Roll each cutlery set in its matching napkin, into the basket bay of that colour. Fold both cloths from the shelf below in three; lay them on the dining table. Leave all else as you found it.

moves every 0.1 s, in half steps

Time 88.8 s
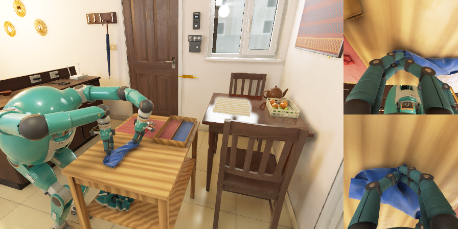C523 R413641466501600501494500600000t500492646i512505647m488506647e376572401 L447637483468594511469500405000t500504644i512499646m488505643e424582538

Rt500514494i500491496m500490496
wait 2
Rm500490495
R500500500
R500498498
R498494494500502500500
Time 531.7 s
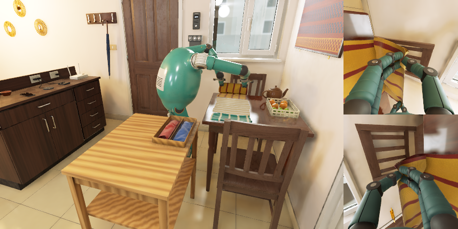C523 R690618733539553576476585453000t500493646i512505647m488505646e637563624 L635620751534553578521415549000t500510645i512497646m488497646e589528742

R497502490 L495502490
R497502490 L495502490
R495502490 L495502490
R495502488 L497502490
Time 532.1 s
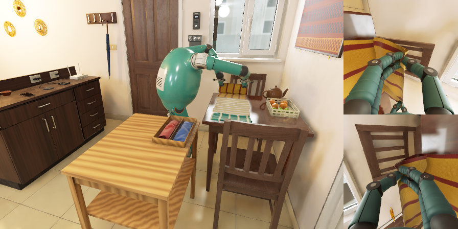C523 R689618731539553576476585453000t500493646i512505647m488505646e637563622 L634620749534553577521415549000t500510645i512497646m488497646e589528741

R497502488 L497504490
R497502490 L495502490502500498500
R495504490 L495502490
R495504490 L497502490
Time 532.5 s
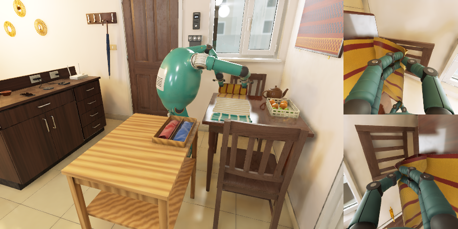C523 R688618728539553576476585453000t500493646i512505647m488505646e637564619 L633621746534552578521415548000t500510645i512497646m488497646e590529739

R497502490 L497504490
R497502490 L495504490
R495504490 L495504490
R495504490 L497504492
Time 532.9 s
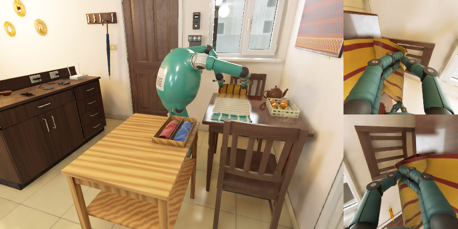C523 R688619726539553576476585453000t500493646i512505647m488505646e636565617 L632621744534552578521415548000t500510645i512497646m488497646e590530738

R497504490 L497502492
R497504490 L497502490
R495504490 L497504490
R495504490 L495504492
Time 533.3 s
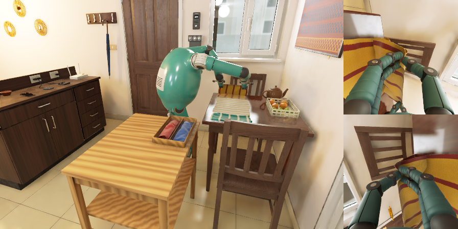C523 R687620724539553576476585453000t500493646i512505647m488505646e636565614 L632622742534552578521415548000t500510645i512497646m488497646e590531737

R495504490 L495504492
R495504490 L497504490
R497504490 L497506490
R497504490 L497504492
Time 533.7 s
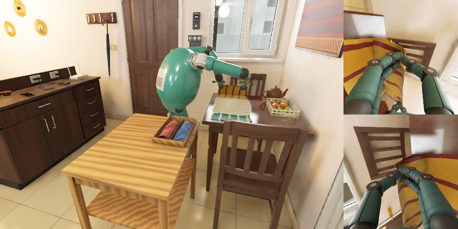C523 R686621722539553576476585453000t500493646i512505647m488505646e635566612 L631623740534552578521415548000t500510645i512497646m488497646e590532735

R497506490 L497504492
R495506490 L495506492
R495506492 L495506490
R495506492 L497506490
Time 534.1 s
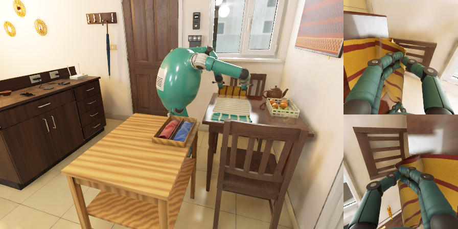C523 R685622720539553576476585453000t500493646i512505647m488505646e634567610 L630624738534552578521415548000t500510645i512497646m488497646e590534734

R497504492 L497506492
R497506490500500502500 L497504492e499500490
R497506490 L497504492e499500490
R495506490 L495506492e499504492
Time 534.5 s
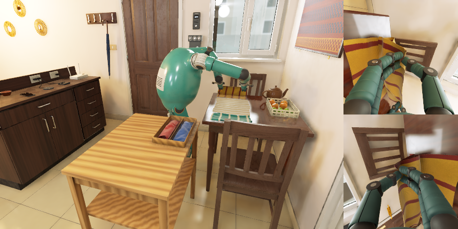C523 R685623718538553576476585453000t500493646i512505647m488505646e634567609 L630625737535552578521415548000t500510645i512497646m488497646e590534732

R495508492 L495508492
R497506492 L498506494
R497506492 L498508494
R495508492 L497506492
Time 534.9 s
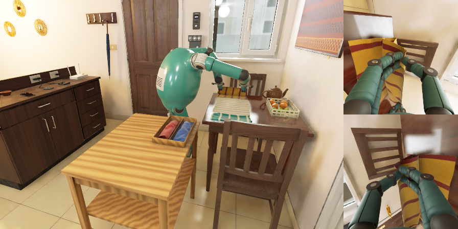C523 R684625716538553576476585453000t500493646i512505647m488505646e633568607 L629627735534552578521415548000t500510645i512497646m488497646e590536731

R495508492 L497506492
R495508492 L495508492
R497506492 L495508492
R497508492 L498508494
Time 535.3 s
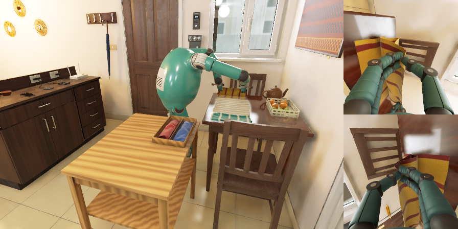C523 R683627714538553576476585453000t500493646i512505647m488505646e632569605 L628628733534552578521415548000t500510645i512497646m488497646e590538730

R497508492 L498508494
R495508492 L498508494
R495506492 L497508492
R497508492 L497508492
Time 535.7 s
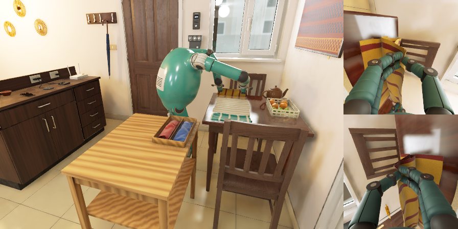C523 R682628712538553576476585453000t500493646i512505647m488505646e631571604 L627630732534552578521415548000t500510645i512497646m488497646e590539728

R498508494 L498508494
R498510494 L498508496
R496510494 L496508496
R496508494 L496508494
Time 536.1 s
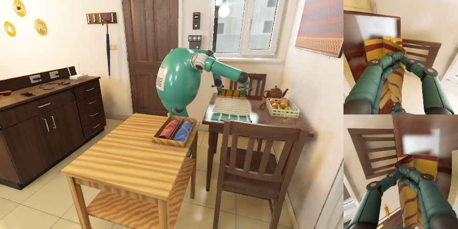C523 R681630711538553576476585453000t500493646i512505647m488505646e630572603 L627632731534552578521415548000t500510645i512497646m488497646e590541727

R498508494 L498510494
R497510492 L498510494
R497510492 L498510496
R498508494 L498508496
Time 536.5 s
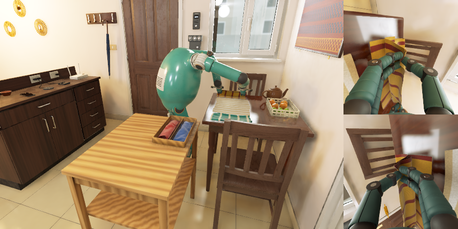C523 R681632710538553576476585453000t500493646i512505647m488505646e630573602 L626634730534552578521415548000t500510645i512497646m488497646e590543726

R498508496 L498508496
R498510496 L498510496
R498510496 L498510496
R498510496 L498510496
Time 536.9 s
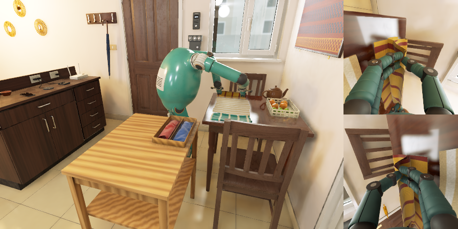C523 R680634709538553576476585453000t500493646i512505647m488505646e629574601 L625636729534552578521415548000t500510645i512497646m488497646e590545726

R498510496 L498510496
R498510496 L500510496
R498510496 L500510496
R498510496 L498510496
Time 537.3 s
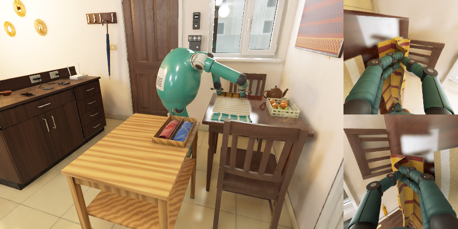C523 R680637708538553576476585453000t500493646i512505647m488505646e628576601 L625638728534552578521415548000t500510645i512497646m488497646e590548725

R498510496 L498510498
R500508496 L500508498
R500506498
hold
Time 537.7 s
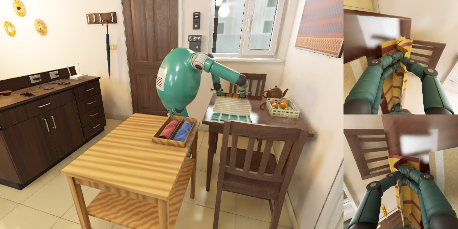C523 R680638707538553576476585453000t500493646i512505647m488505646e628577601 L625640727534552578521415548000t500510645i512497646m488497646e589549724

hold
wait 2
R500496502 L500498502
R500492502500498498500 L500492502500500502500
R502484504 L502484504
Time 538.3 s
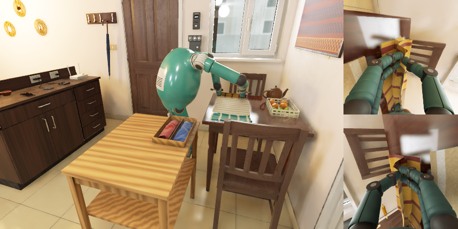C523 R679638707538553576476585453000t500493646i512505647m488505646e628576601 L625639728534553578521415548000t500510645i512497646m488497646e589548725

R504478506 L504478506
R507474508 L505474508498500500500e502470506
R507472509 L505472510
R507470511 L505470512
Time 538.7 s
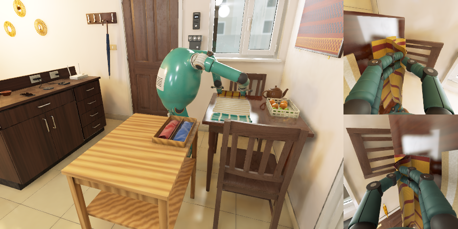C523 R681632709538553576477585453000t500493646i512505647m488505646e630572601 L626634729534553577522415549000t500510645i512497646m488497646e590542726

R507470513 L507472513
R507470515 L507474513
R509472515 L507472515
R509474515e509484511 L509474517
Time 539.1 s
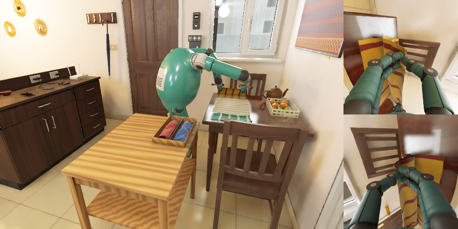C523 R682626712538553576477585453000t500493646i512505647m488505646e632568603 L627628732534553577522415549000t500510645i512497646m488497646e590537730

R509474517e509486513 L510474519
R510474519e509484517 L510476519
R510476521e510482519 L510478521
R512480523e510484523 L512480523
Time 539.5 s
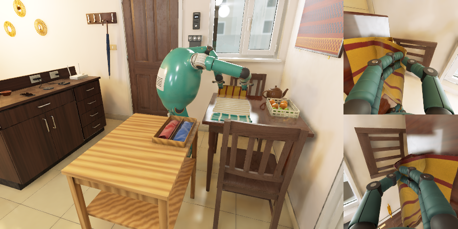C523 R684620716538553576477585453000t500493646i512505647m488505646e634564607 L630622737534553577522415549000t500510645i512497646m488497646e590532733

R512484525e510486525 L512482525
R514486525e510488527 L512486525
R512490527e508490529 L512490527
R514490527e508490531 L512492529
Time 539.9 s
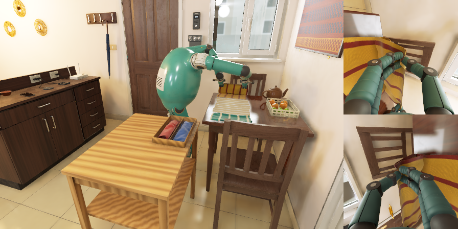C523 R687617722538553576477585453000t500493646i512505647m488505646e636561613 L632619742534553577522416549000t500510645i512497646m488497646e589529737

R514490527 L514492529
R510496525 L512496525
R512496521 L510498523
R507498515 L507498517
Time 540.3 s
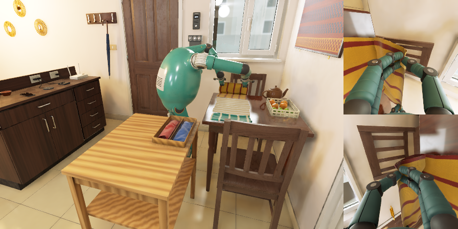C523 R690615728538553576477585453000t500493646i512505647m488505646e637559619 L635618748534553577522415549000t500510645i512497646m488497646e589527741

R505500510 L505500510
hold
L500500500
hold
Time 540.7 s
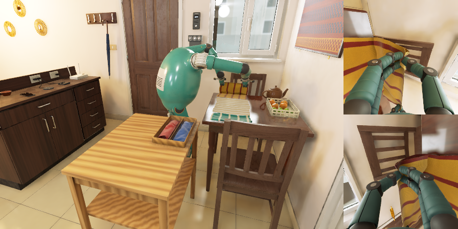C523 R690615729538553576477585453000t500493646i512505647m488505646e638559621 L636618750534553577522415549000t500510645i512497646m488497646e589527742

hold
hold
hold
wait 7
R500502500 L500502500
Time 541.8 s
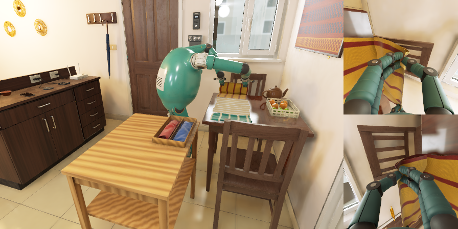C523 R690615729538553576477585453000t500493646i512505647m488505646e638559621 L636618750534553577522415549000t500510645i512497646m488497646e589527742

R500506498 L500506498
R498510494 L498512494
R497514492 L497516490
R497518488 L495518488
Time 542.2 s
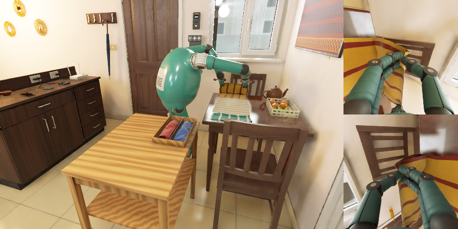C523 R690618728538553576477585453000t500493646i512505647m488505646e637560620 L635620748534553577522415549000t500510645i512497646m488497646e589529741

R495518486 L495518486
R493518485 L495518486
R493518483 L493518485
R495516482 L493518483
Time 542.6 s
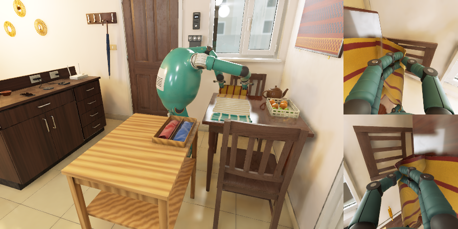C523 R689622725538553576477585453000t500493646i512505647m488505646e636564617 L634624745534553577522415549000t500510645i512497646m488497646e590533739

R493516483 L493516483
R493516483 L493516483
R493516483 L493516483e500512480
R491516483 L491514483
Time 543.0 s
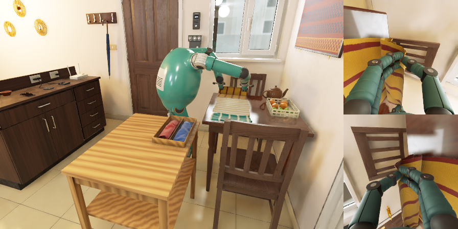C523 R687625721538553576477585453000t500493646i512505647m488505646e635566613 L632628741534553577522415549000t500510645i512497646m488497646e590536735

R491516483 L490514481
R491518483 L490516481
R493514483 L493514483
R493516483 L493514483
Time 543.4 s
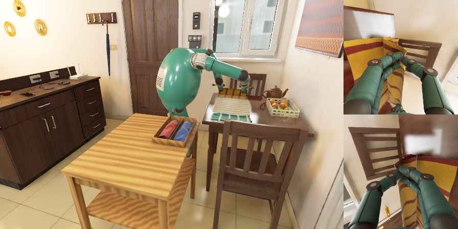C523 R685629717538553576477585453000t500493646i512505647m488505646e633569610 L631631737534553577522415549000t500510645i512497646m488497646e590539732

R491514485 L491514483
R491516483498500500500 L491514483
R491516483 L493514483
R491516483 L490514481
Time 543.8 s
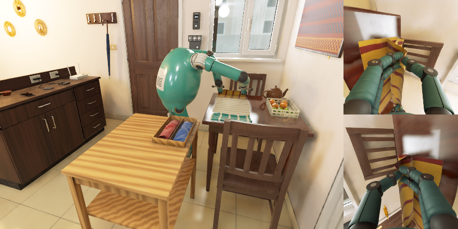C523 R683632713538553576477585452000t500493646i512505647m488505646e631572606 L629634733534553577522415549000t500510645i512497646m488497646e590543729

R493514483 L490514481
R493514483 L493514483
R491514483 L493514483
R491516483 L490514481
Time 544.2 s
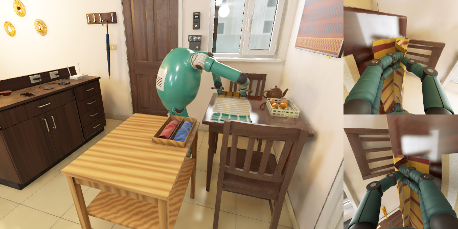C523 R681636709538553576477585452000t500493646i512505647m488505646e629574603 L627637729534553577522415549000t500510645i512497646m488497646e590546726

R493514483 L490514481
R493514485 L493514485
R493512489 L495512488
R495508492 L495508490
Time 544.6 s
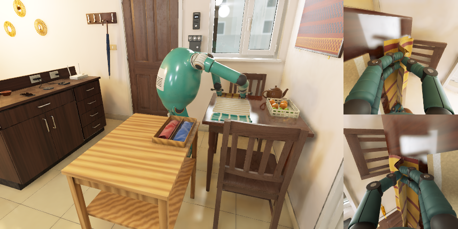C523 R680639706538553576477585452000t500493646i512505647m488505646e628576600 L625640726534553577522415549000t500510645i512497646m488497646e589550724

R498504496 L498504494
R500502498
L500502500
hold
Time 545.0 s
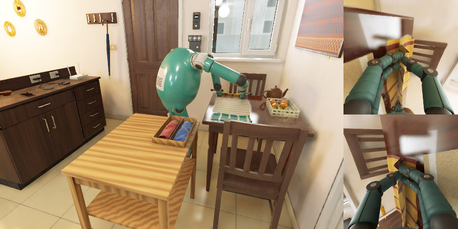C523 R680639705538553576477585452000t500493646i512505647m488505646e627576600 L625641725534553577522415549000t500510645i512497646m488497646e589550723

hold
hold
R500498500500500502500t500510495i500492496m500493497 Lt500492496i500505498m500505498
Rt500501497i500501498m500502499 L500498500500500498500t500499498i500497499m500496499
R500498498t500490499i500511499m500511500 L498496500t500507500i500487501m500487501
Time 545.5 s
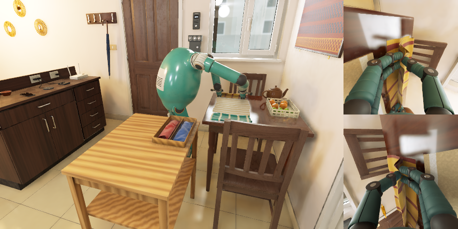C523 R679639705538554576476584452000t500493645i512506646m488506646e628576600 L625641725534553577521415549000t500510644i512496645m488496645e589550723

R498498498t500487500i500514500m500514501 L498496498t500510501i500484501m500484501
R500496498502502500500t500487501i500514501m500513501 L500496498t500510501
R500496498t500493501i500508501 L500496498502500500500
Ri500503500m500503500 L500496498
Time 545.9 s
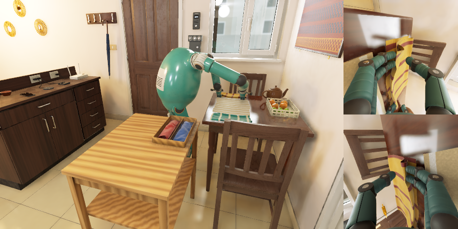C523 R679638705538553576476585453022t500480646i512519647m488519647e627576599 L624640724535552578521415548022t500520645i512481647m488482647e589550723

R500498500 Li500499500
hold
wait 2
R500500498
R500498496 L498498498
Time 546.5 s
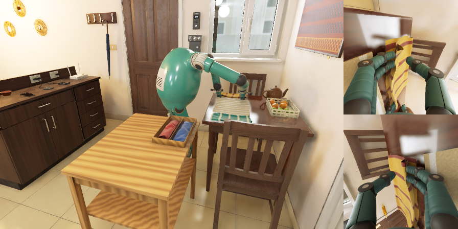C523 R679638704538553576476585453022t500480646i512519647m488519647e627576599 L624640724535552578521415548022t500520645i512481647m488481647e589550723

R498498494 L498498494
R495500490 L495498488
R493500485 L495500484
R492498481 L494500480
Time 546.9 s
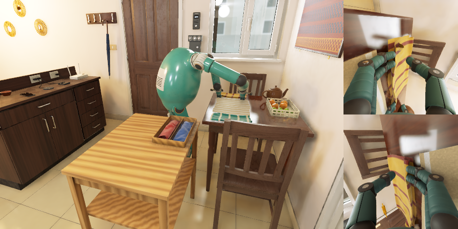C523 R678638702538553576475585453022t500480646i512519647m488519647e626576596 L624639721535552578521415548022t500520645i512481647m488481647e589550721

R494498480 L492500481
R493498483 L493498483
R493498483 L493498483
R495498482 L492498481
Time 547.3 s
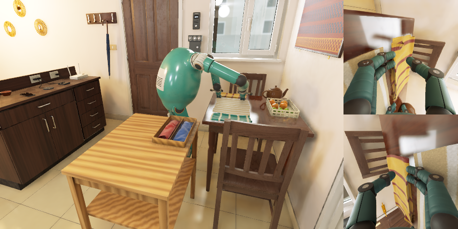C523 R677637698538553576476585453022t500480646i512519647m488519647e625575592 L622639717535553578521415548022t500520645i512481647m488481647e588551719

R493498483 L492498481e497498482
R492496481 L495496482
R494496480 L495496482
R495494482 L493494483
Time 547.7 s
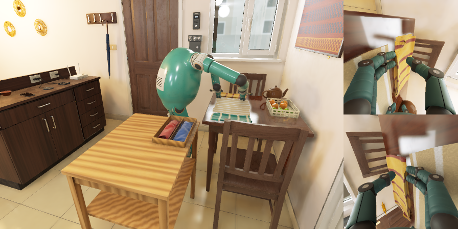C523 R675636694538553576475585453022t500480646i512519647m488519647e623574588 L620638713535552578521415548022t500520645i512481647m488481647e587550715

R493496483 L493494483
R495494484 L495494484
R495496488 L497496486
R497496492 L497498490
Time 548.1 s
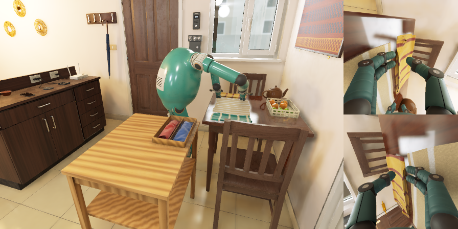C523 R674635690538553576475585453022t500480646i512519647m488519647e622572585 L619637710535552578521415548022t500520645i512481647m488481647e587550713

R498498494 L498498494
hold
hold
hold
R500494498t500492500i500508500m500508500 L500496500t500509500i500491500m500491500
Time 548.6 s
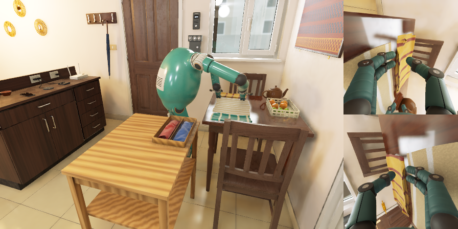C523 R674635690538553576475585453023t500480646i512519647m488520647e622572585 L619637709535552578521415548023t500520645i512481647m488481647e587550713

R500486496498500498500t500484500i500516500m500516500 L498488498500500502500t500517500i500483500m500483500
R498474494t500476500i500524500m500524500 L498474494t500524500i500476500m500476500
R495464492500502500500t500473500i500527500m500527500e495484482 L495464492500502500500t500527500i500473500m500473500
R493456491t500472500i500529500m500528500e492480479 L491456493500504500500t500527500i500471500m500471500
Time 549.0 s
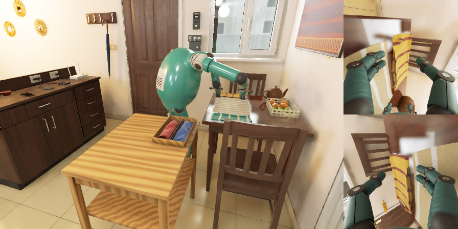C523 R673629688539553575475585453074t500453646i512545647m488545647e621569582 L618630708535553577522415548076t500547646i512455647m488455647e587546713

R491452487500502500500t500474499i500527499m500528499 L491452493500504500500t500528500i500471500m500471500
R493448489500504500500t500476499i500520500m500520500 L491450493500504500500t500522501i500477500m500477500
R491450489500504500500t500483499i500512500m500513500 L490450495498504502500t500513500i500485499m500485499
R491452489500504500500t500492500i500509500m500509500 L488452499498504502500t500506500e499450510
